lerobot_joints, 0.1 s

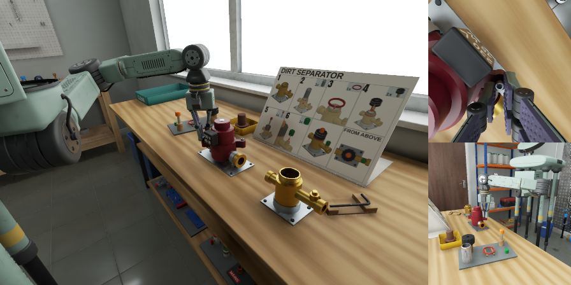R joints -57 100 79 119 76 95 81, 639 -29 95, 0 0 -100, -58 81 0, 9. Torso joints 614. Base. Camera 178 -501 390, 65 61 -45, 65 -75 -7
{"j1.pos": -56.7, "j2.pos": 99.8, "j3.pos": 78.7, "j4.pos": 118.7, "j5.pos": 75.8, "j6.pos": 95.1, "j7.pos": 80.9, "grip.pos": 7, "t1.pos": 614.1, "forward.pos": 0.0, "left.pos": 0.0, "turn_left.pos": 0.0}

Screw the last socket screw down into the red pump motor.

{"j1.pos": -55.6, "j2.pos": 97.1, "j3.pos": 77.2, "j4.pos": 118.5, "j5.pos": 77.5, "j6.pos": 97.8, "j7.pos": 111.6, "grip.pos": 6, "t1.pos": 614.2, "forward.pos": -0.1, "left.pos": 0.0, "turn_left.pos": 0.0}
